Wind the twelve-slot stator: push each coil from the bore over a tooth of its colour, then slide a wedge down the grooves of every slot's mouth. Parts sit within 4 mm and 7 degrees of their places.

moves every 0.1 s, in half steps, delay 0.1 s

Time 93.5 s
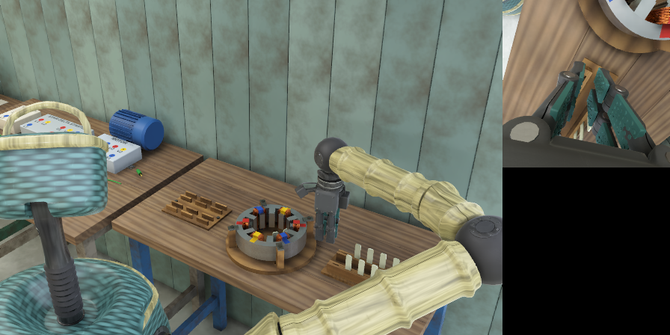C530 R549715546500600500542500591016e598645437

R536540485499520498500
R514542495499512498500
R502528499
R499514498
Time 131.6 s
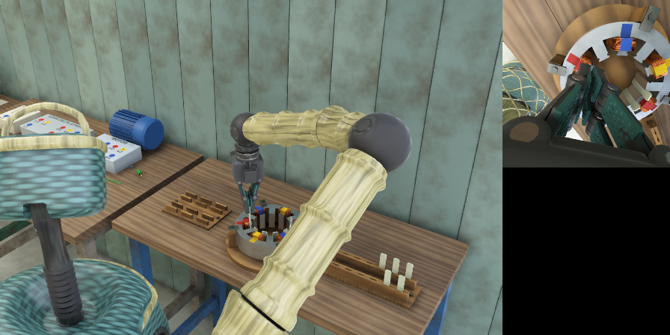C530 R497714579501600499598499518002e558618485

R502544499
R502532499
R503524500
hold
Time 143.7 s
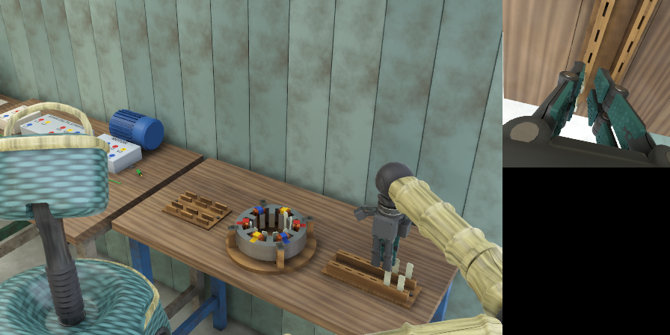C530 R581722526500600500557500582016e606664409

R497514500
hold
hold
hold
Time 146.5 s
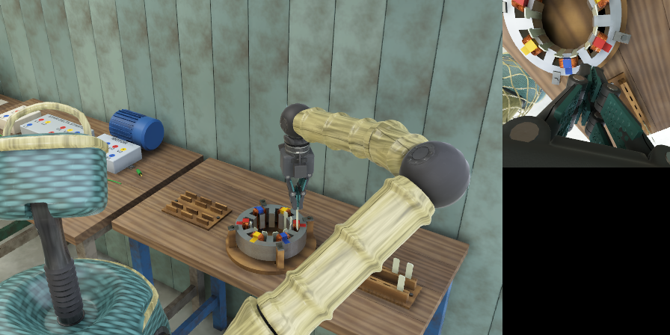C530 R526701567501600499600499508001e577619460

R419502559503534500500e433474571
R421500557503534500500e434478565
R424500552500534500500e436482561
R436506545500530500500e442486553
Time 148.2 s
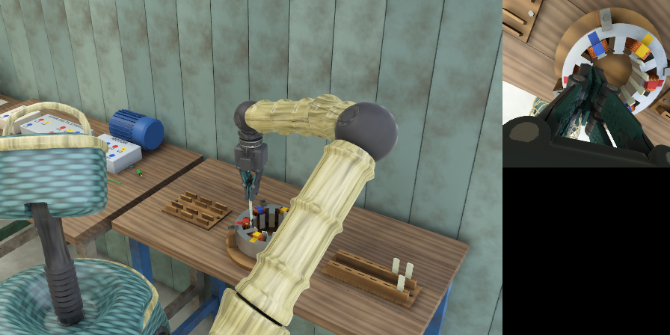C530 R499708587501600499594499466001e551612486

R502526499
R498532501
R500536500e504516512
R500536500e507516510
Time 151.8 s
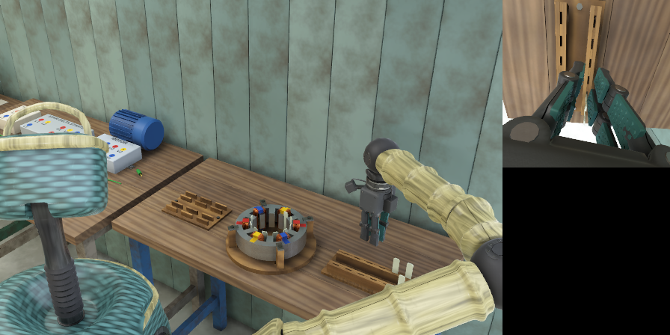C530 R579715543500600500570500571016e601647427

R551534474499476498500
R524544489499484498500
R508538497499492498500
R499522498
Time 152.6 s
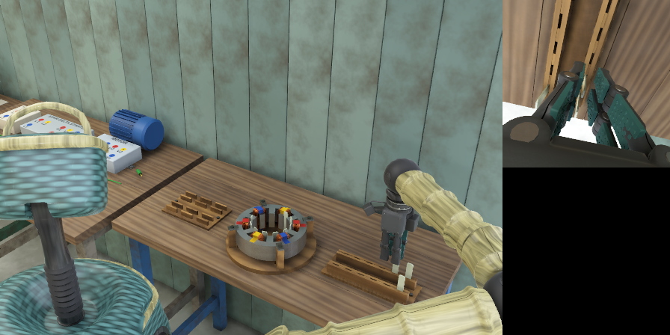C530 R589725538501600499557500582016e604657419

hold
hold
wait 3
R497498500500500500484
hold
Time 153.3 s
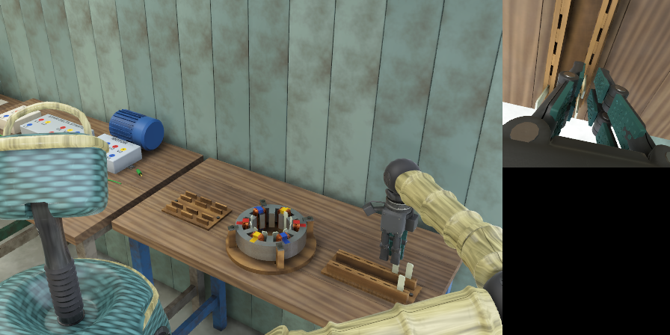C530 R589725538501600499557500582016e604657419

hold
hold
R500492500
R500480500
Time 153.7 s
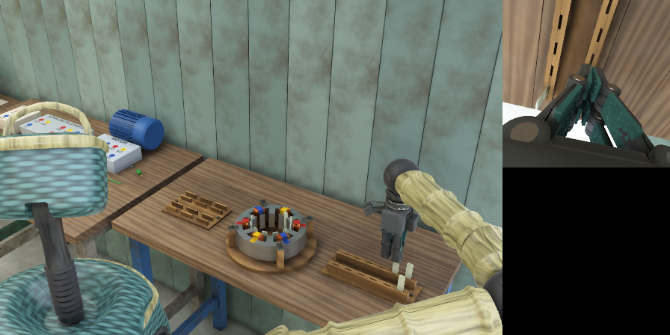C530 R589725538501600499557500582001e604657419

R497458502
R492432503
R480420513500498500500e490468513
R457422530500496500500e482456533
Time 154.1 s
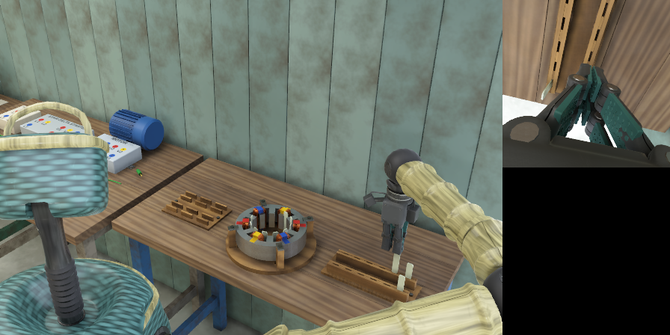C530 R588716538501600500557500582001e604653419

R438442544499494498500
R424460555500492500500
R416472561500492500500
R416486561500492500500e467456572
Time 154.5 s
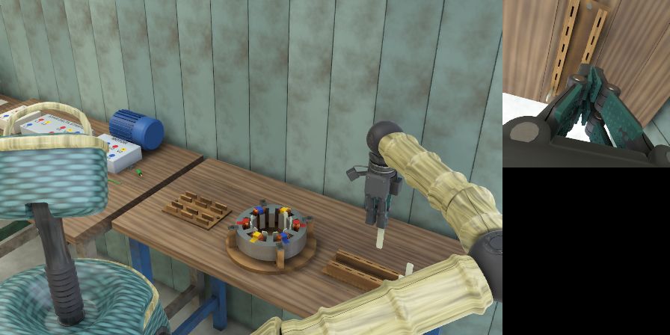C530 R576703547501600500553500584001e598642430

R414494562501492502500e467466575
R416500561501492502500e465470574
R416500561501490502500e461472574
R416500561500490500500e458474574
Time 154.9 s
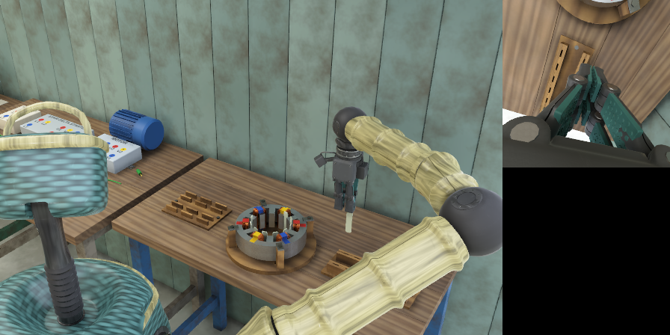C530 R558701561501600499548500588001e590632446

R414500562501490502500e455478574
R416500561501492502500e454480572
R415500559501492502500e453484573
R416500561502492499500e448486574
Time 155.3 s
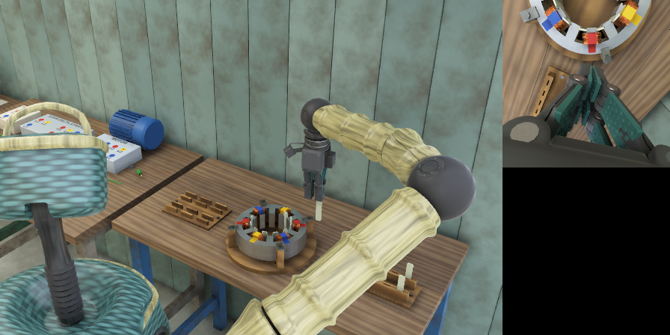C530 R539701575501600499542501591001e580627464

R417502560500492500500e446490571
R422502556501492502500e448494567
R433506548503494500500e457498555
R451516534e470504543
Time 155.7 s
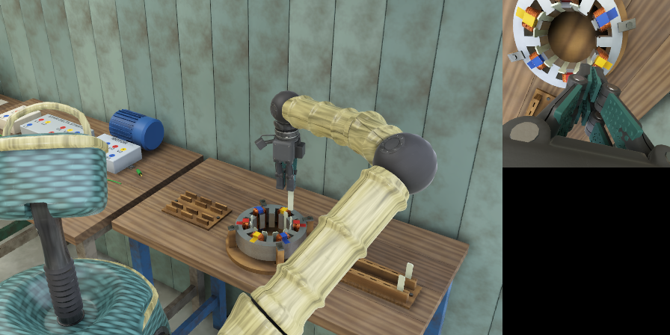C530 R521701588501600499536501593001e568624480

R471522522501498502500
R489522508
R498514501
hold
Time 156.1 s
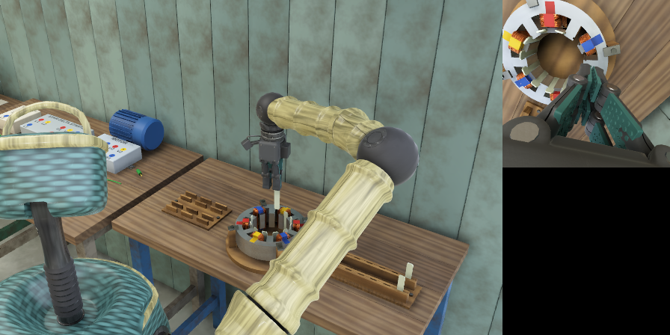C530 R514705594501600499534501594001e563626487

hold
R500506497
R502514496
R500516497
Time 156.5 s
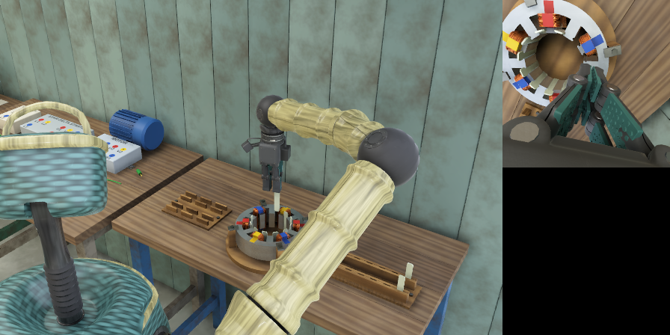C530 R514707593500600499534500594001e564626487

R498516497
R499522498
R501528502
R501534502
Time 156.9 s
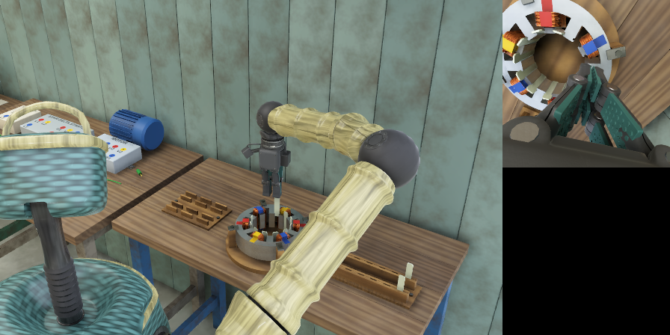C530 R514711593500600499534500594001e564627488

R501538502e504518509
R498536501e504518509
R498532501e503514508
R499526498
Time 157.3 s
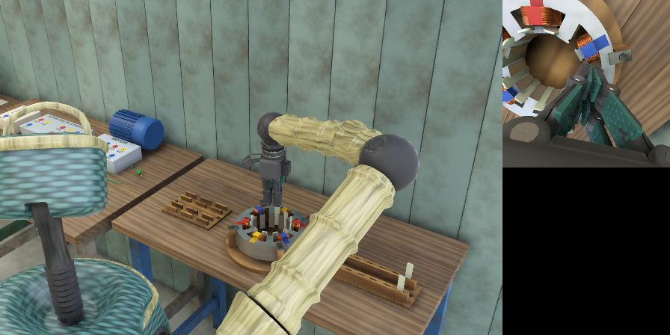C530 R514719593500600499534501594001e565630489

R499516498
R500506500
hold
hold
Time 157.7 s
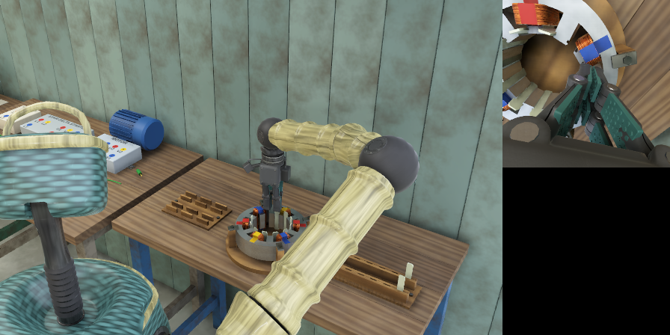C530 R514723593500600499534501594001e565632490

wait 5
R500500500499500498510
hold
hold
hold
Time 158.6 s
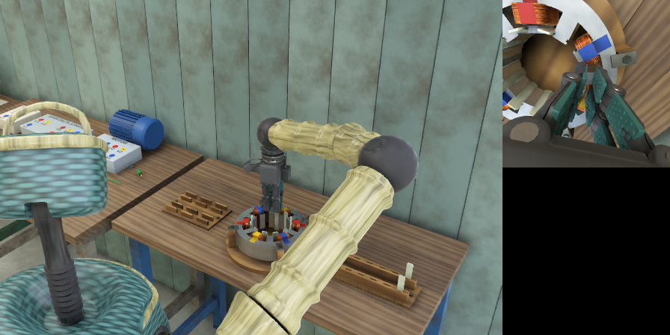C530 R514723593501600499534501594016e565632491

R499494498
R500480497
R512466489
R532460469500504500500
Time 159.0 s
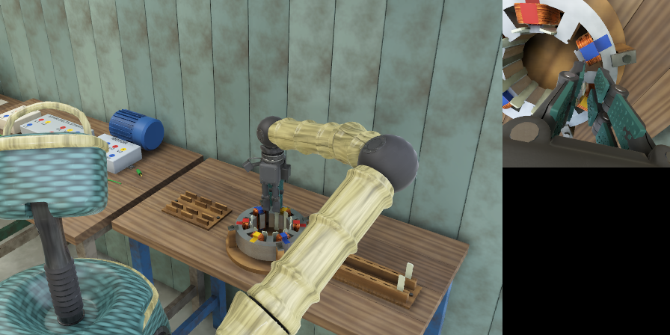C530 R515720593501600499534501594016e565630488

R552466449501506502500e546492438
R569480435501506502500e559502423
R576494428500506500500e560508420
R576498425499508498500e557512417
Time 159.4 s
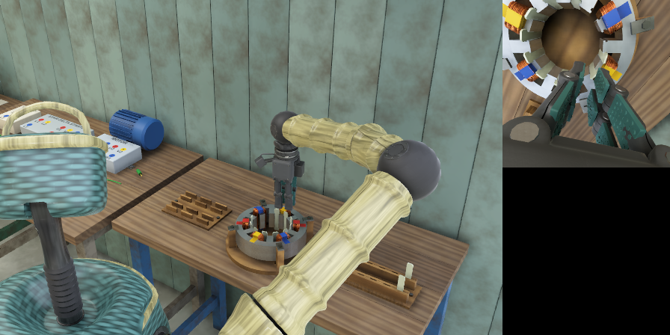C530 R525714583500600500537500593016e573629477

R576498425499508498500e555514416
R577500427499508498500e551516414
R577500427498508501500e549522413
R575500426498510501500e547530412
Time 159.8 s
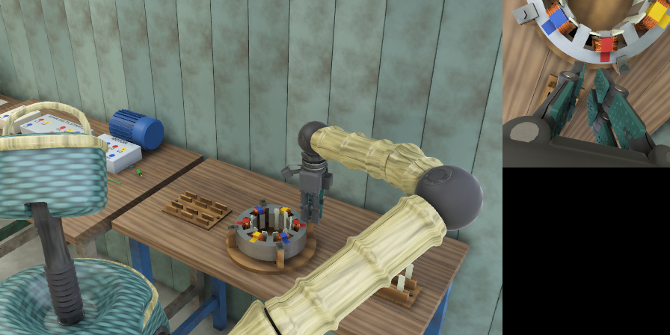C530 R542714566501600500543499590016e586632457

R576498425499510498500e545534411
R577498427499508498500e541538412
R576498425499508498500e538544411
R576498425499510498500e535552411
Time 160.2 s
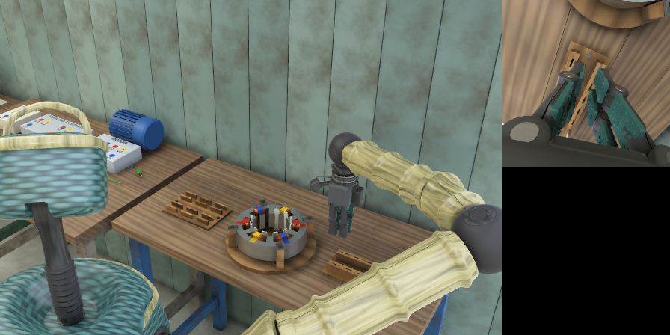C530 R561714548500600500550500587016e598643431

R577498427499508498500e532560413
R579500425497508500500
R576506428497506500500
R571516431499506498500
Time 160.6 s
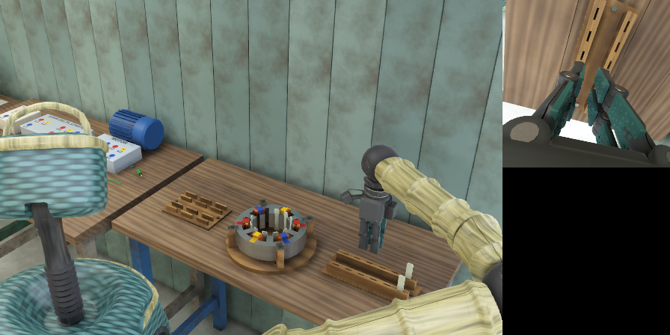C530 R576714533500600500554500584016e604654416

R555528446
R533542468
R513540488
R503530498499502498500
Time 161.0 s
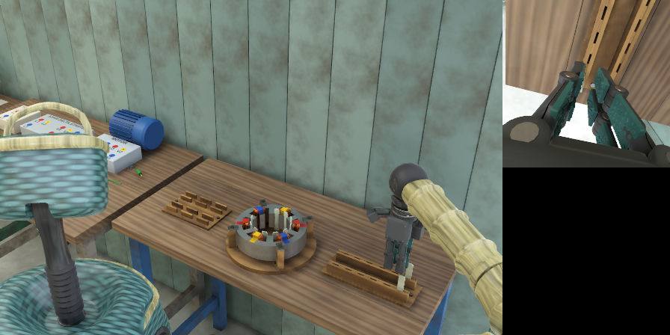C530 R588720521500600501557500582016e607670403

R497514500
R496504501
hold
hold
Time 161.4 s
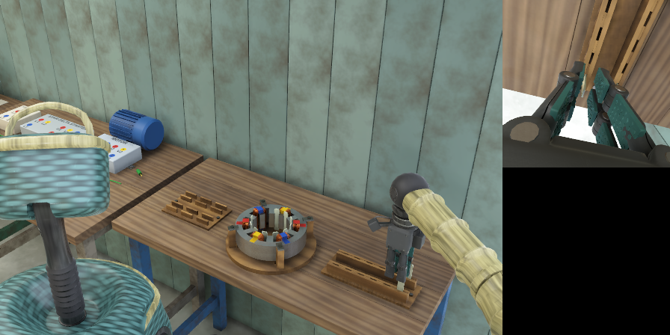C530 R588725521500600500557500582016e607671403

R502500499
hold
hold
R497498500
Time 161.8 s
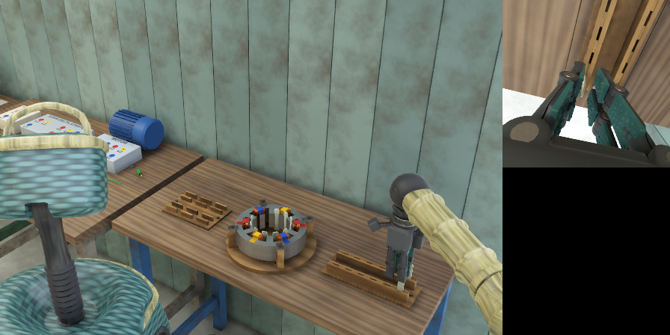C530 R589725521500600500557500582016e608671402

R497500500
hold
R500500500
hold
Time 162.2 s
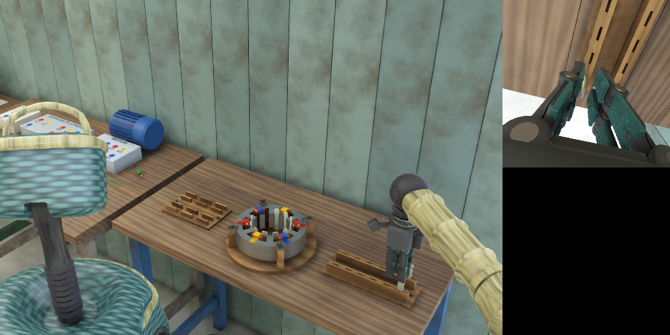C530 R588725521501600500557500582016e608672402

R497498500500500500484
hold
hold
hold
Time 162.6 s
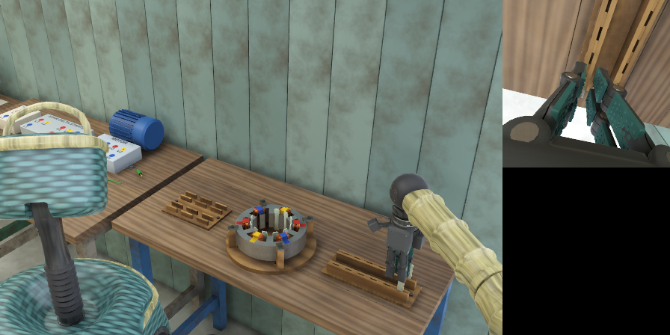C530 R588725521500600500557500582004e608672402

R500496500
R500486500
R498472501
R497450502500506500500
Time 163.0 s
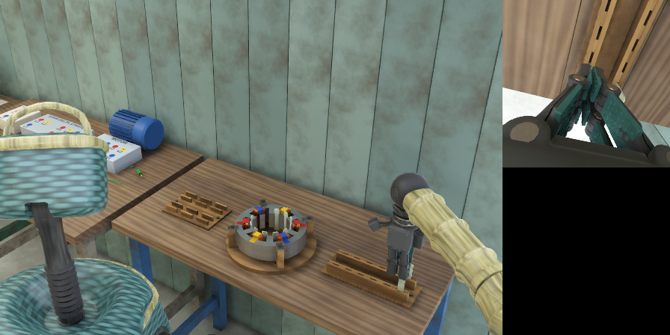C530 R589724521500600500557500582001e607671402

R494430505499514498500
R480428517499524498500e492452523
R464436532500532500500
R450452543500534500500
